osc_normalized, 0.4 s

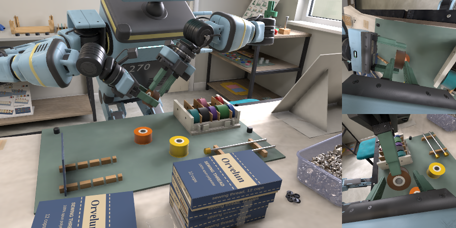R 434 -156 126, 13 77 -62, 99 -16 0, 74. L 438 -133 150, -10 -61 -79, 12 78 -61, 25. Base. Camera 1150 -496 454, -78 45 -44, 49 87 2

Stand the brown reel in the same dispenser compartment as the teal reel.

[0.009, -0.075, 0.052, -0.032, 0.008, -0.001, -0.34, -0.033, 0.116, -0.006, 0.156, -0.021, 0.000, 0.66, 0.000, 0.000, 0.000]
